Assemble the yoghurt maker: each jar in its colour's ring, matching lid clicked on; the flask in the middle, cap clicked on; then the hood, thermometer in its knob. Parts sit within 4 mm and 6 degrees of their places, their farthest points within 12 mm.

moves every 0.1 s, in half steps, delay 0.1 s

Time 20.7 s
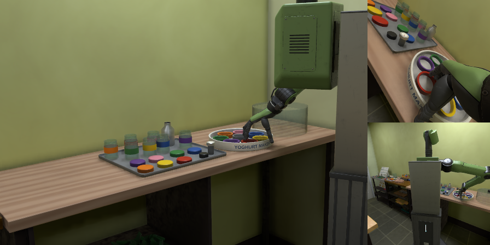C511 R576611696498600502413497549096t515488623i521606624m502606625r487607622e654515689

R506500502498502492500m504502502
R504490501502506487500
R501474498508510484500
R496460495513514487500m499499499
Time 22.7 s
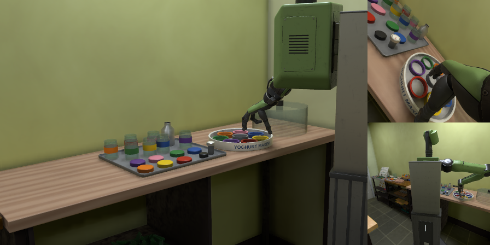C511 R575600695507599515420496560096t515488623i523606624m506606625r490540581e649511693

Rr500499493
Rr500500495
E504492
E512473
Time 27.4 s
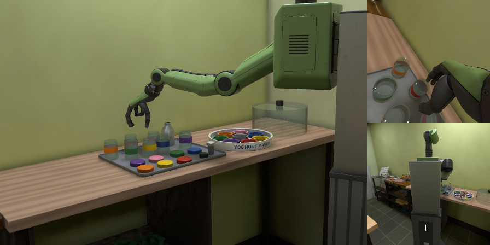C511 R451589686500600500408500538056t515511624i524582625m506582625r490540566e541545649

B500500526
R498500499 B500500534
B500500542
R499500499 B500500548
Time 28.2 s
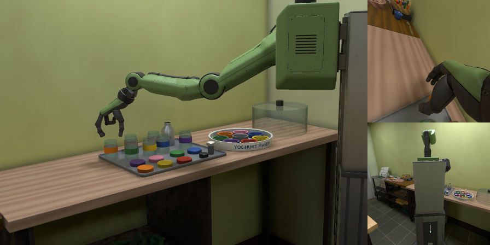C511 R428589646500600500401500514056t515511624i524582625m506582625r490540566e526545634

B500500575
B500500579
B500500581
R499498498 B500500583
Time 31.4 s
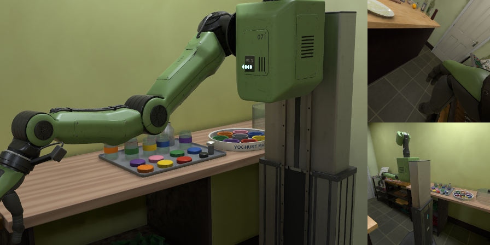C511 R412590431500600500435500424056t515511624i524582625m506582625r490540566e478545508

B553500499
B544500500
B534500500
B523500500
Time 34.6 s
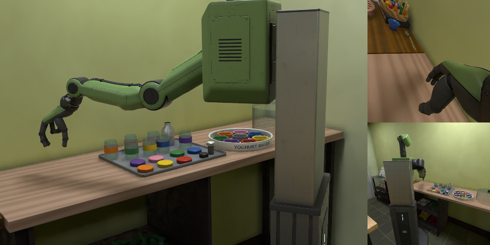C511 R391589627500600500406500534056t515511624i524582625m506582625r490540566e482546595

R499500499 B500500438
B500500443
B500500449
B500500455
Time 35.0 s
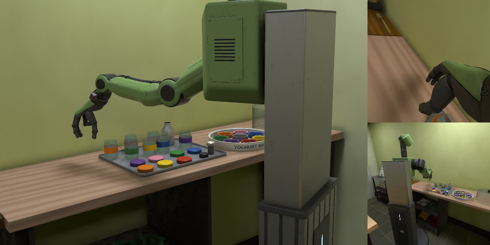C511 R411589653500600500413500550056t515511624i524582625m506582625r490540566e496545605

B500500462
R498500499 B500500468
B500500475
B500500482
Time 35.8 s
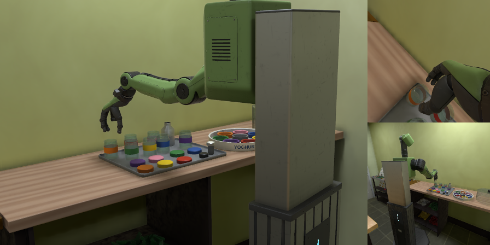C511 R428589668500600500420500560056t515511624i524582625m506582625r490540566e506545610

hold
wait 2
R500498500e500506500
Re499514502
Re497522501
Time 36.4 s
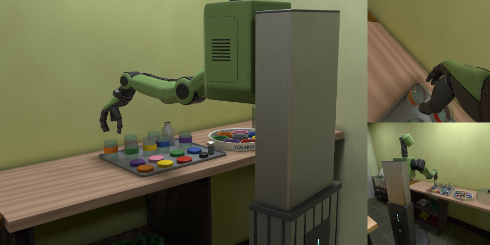C511 R428589668500600500420500559056t515511624i524582625m506582625r490540566e506546610

Re497526501
Re497526501
Re497526501
Re497526501
Re497526501
Re497526501
Re497526501
Re497526501
Re497526501
Re497526501
Re497526501
Re497526501
Re497526501
Re497526501
Re497526501
Re497526501
Re497526501
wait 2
R489524508
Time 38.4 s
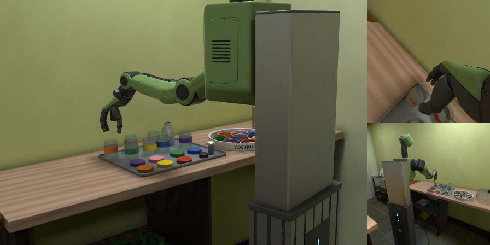C511 R428589668500600500420500559056t515511624i524582625m506582625r490540566e506546610

R479548517
R485554513
R495546506
R500528500
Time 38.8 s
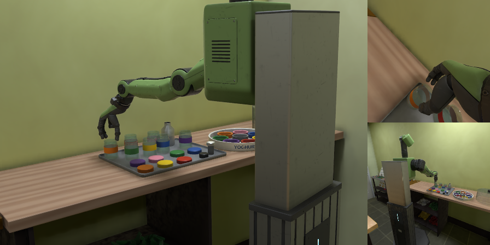C511 R425599670501600500420501560056t515511624i524582625m506582625r490540566e503539613

R500508500
hold
R500500500
hold
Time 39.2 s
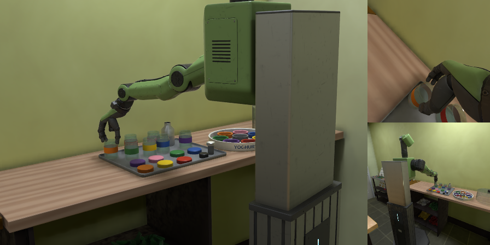C511 R425601670500600500420500560056t515511624i524582625m506582625r490540566e502536614

hold
Rt500503500i500497500m500497500
Rt500505500i500495500m500495500
Rt500505500i500495500m500495500
Rt500505500i500495500m501495500
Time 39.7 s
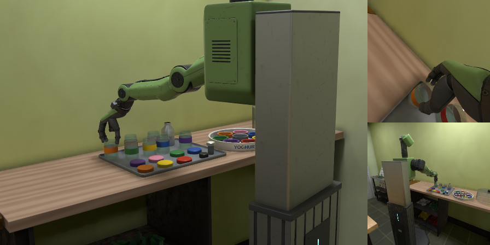C511 R425601670500600500420500560051t515513624i524580625m506580626r490540566e502536614

Rt500499500i500495500m501495500
R500500500t500505499i500498499m500497499
Rt501514498i499495499m500495498r500501498
Rt502524495i499492498m499492497r500500497
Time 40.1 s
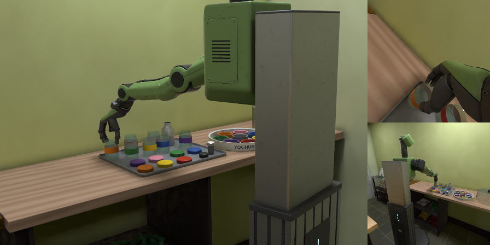C511 R425601670500600500420500560047t515514624i524575625m507576626r490540566e502536614

R500498500t502522496i499491499r500500497
R500484500t502522495i499489498m500489497r500500497
R502464501t501521496m500488497r500500497
R508442506498502499500
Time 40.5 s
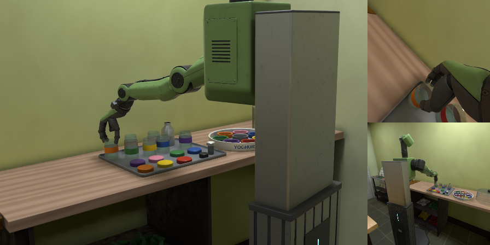C511 R425599670500600500420500560044t515517624i524576625m506576625r490541562e503539613

R518428509498504499500r500501497
R532422517500508500500
R548432525500512500500
R563444535500516500500m500489497r500501498
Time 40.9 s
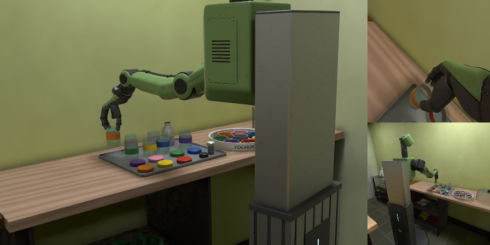C511 R430584673500600500423501563043t515517624i524575625m506576625r490541558e507544614

R572458539498520499500
R582470546498524499500
R588482548500528500500
R593494551500530500500
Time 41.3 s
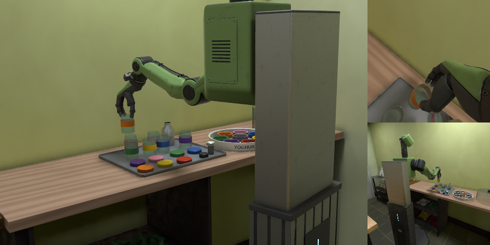C511 R444576680501600499432501573043t515517624i524575625m506576625r490542557e513548617

R595498552499530497500
R597502553499532497500
R597504553500532500500
R597504553500534500500
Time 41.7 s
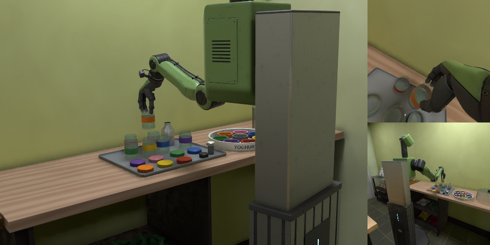C511 R464576691501600498450502587043t515517624i524575625m506576625r490542557e525552622

R597504553500534500500
R597504553501534498500
R595504552501534498500
R595504552501534498500
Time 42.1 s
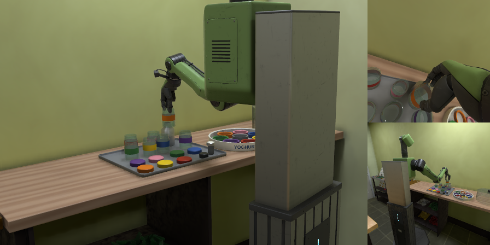C511 R484577703501600499474502597043t515517624i524575625m506576625r490542557e536553628

R596504550501534498500
R598504551500534500500
R598504551500534500500
R596506550501532498500
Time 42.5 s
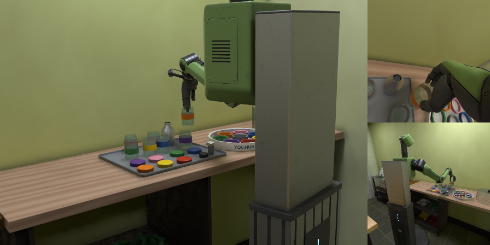C511 R504578714501600498500502600043t515517624i524575625m506576625r490542557e547551633

R596508550503530499500
R596512550502528501500
R594516549502526501500
R587526546502520501500
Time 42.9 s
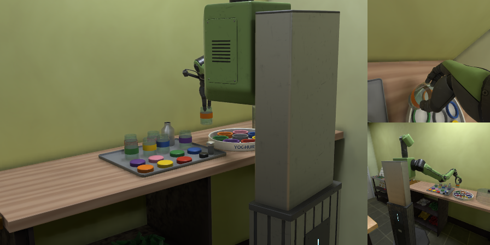C511 R525581726500600499523501597043t515517624i524575625m506576625r490542557e554546638

R579534540503514499500
R556540527503508499500
R533540515
R513528506
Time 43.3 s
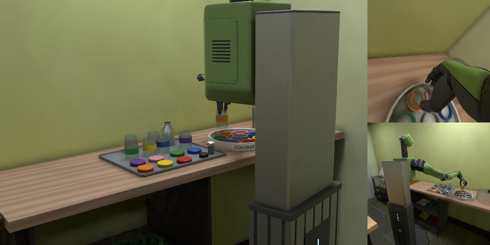C511 R541588734500600499534501594043t515517624i524575625m506576625r490542557e558541641

hold
hold
hold
R504506502500498500500
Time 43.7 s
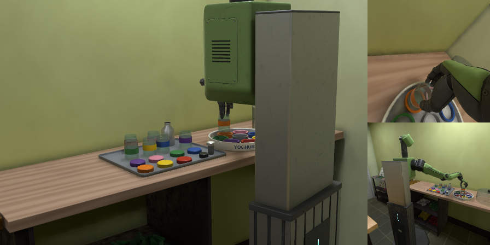C511 R543592735500600500534500594043t515517624i524575625m506576625r490542557e558540641

R505516503500496500500
R504520502
R500522500500496500500
R500520500
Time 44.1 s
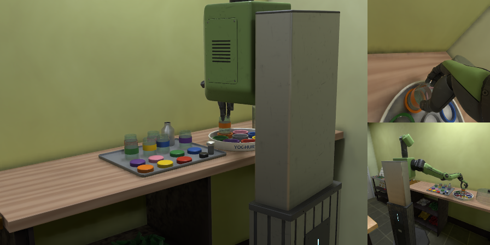C511 R544595736500600500532500595043t515517624i524575625m506576625r490542557e558540641

R501518498500496500500
R498510499t502522496r500501499
R498502499
hold
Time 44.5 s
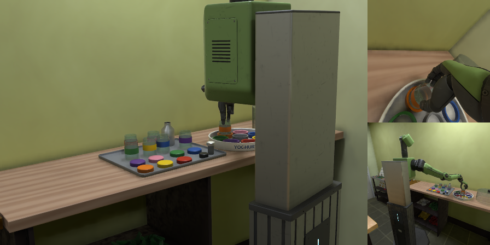C511 R544599736500600500530500596043t515517624i524575625m506576625r490543556e557539641

hold
Rt501511499i499495500m500494499
Rt499500500i500499500m500499500
Rt500499500i500501500m500501500
R500494500t500498500i500503500m500503500
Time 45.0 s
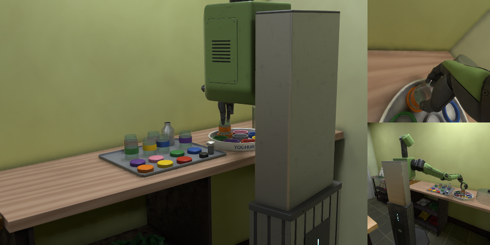C511 R544598736500600500530500596046t515515625i524576625m506576625r490543556e557540641

R497474496500504500500t500497500i500504500m500504500
R492454494500506500500t500495500i500506500m500506500r500499503
R481456484500504500500t500496500i500504500m500504500r500499505
R465466472r500499505
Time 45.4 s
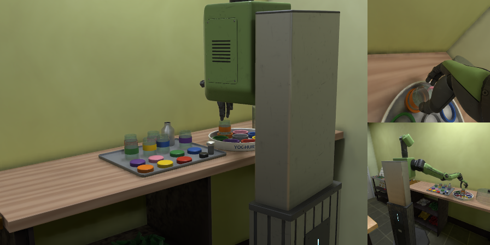C511 R542592735500600500532500595055t515512625i524581625m506582625r490543557e558540641

R443482457498494499500r500499505
R427494448498486499500r500499505
R419498442498480499500r500499504
R417500438498478499500r500499503
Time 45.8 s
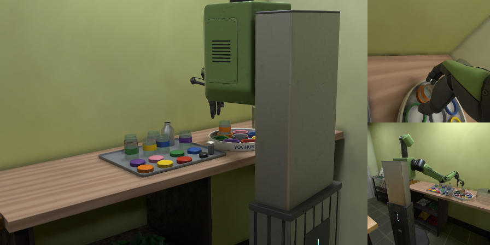C511 R530589725501600500526500596057t515510625i524582625m506583625r490541564e558548637

R415500437498474499500
R414500439500470500500
R414500439500468500500
R412500438499468502500
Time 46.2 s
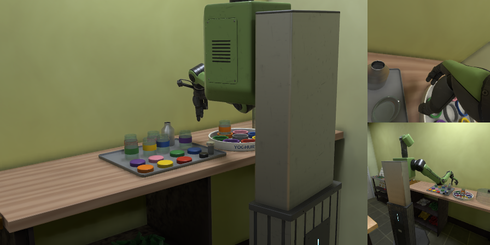C511 R512588712502600500506500600057t515510625i524582625m506583625r490540566e555556630

R412500438499468502500
R412500438500466500500
R415500437500466500500
R415500437500466500500
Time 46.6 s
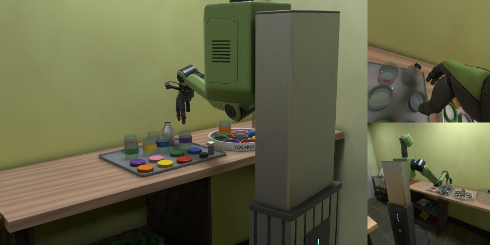C511 R492588697501600500478500598057t515510625i524582625m506583625r490540566e546563622

R413502436499466502500
R412502438499466502500
R414502439500466500500
R418504439500466500500
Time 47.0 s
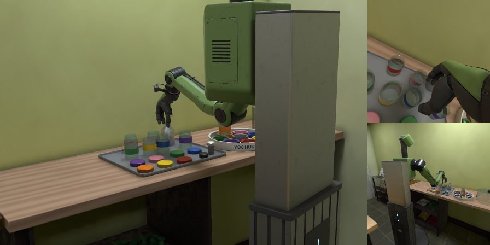C511 R476588685500600500457500590057t515510625i524582625m506583625r490540566e538565616

R432508448499472502500
R449510463499482502500
R472506480499490502500
hold
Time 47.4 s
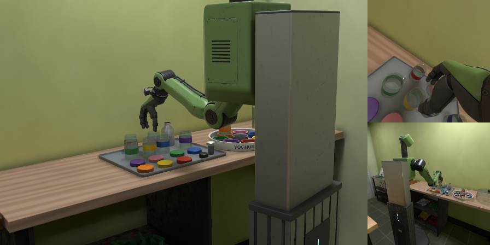C511 R463590676500600500441500581057t515510625i524582625m506583625r490540566e530566610

hold
R500500500500500500500
R498504499
R500528500
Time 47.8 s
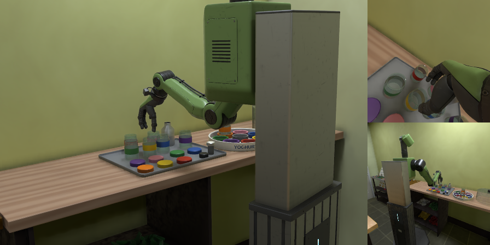C511 R463590675500600500441500580057t515510625i524582625m506583625r490540566e529566610

R501552498
R503556499
R500542500500498500500
R500522500
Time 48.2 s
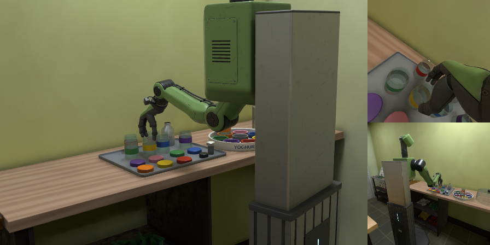C511 R463600675500600500440500580057t515510625i524582625m506583625r490540566e531568608

R500508500500500500500
hold
hold
Rt500504500i500496500m500496500
Rt500505500i500495500m500495500
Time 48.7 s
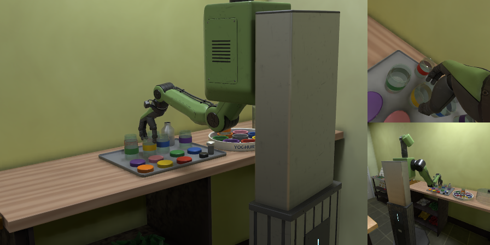C511 R463602675500600500440500580057t515510625i524582625m506583625r490540566e531568608

Ri500495500m500495500
Rt500504500i500495500m500495500
Rt500504500i500495500m500495500
Rt500500499i499500500m500499500
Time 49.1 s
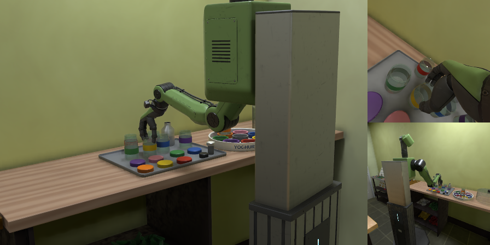C511 R463602675500600500440500580047t515514625i524576625m506576626r490540566e531568608

Rt500508499i499497500m500497499r500500499
Rt501517497i499494499m500494498r500500497
R501496498t501523496i499490498m500490497
R501478498i499490498r500500497
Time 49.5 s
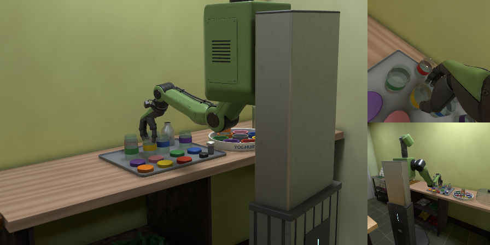C511 R463602675500600500440500580045t515516624i524576625m506576625r490540564e531568608

R500454500t502522496i499488498m500488497r500500497
R502424501500502500500
R505402503500504500500r500500497
R515402505500508500500r500501497
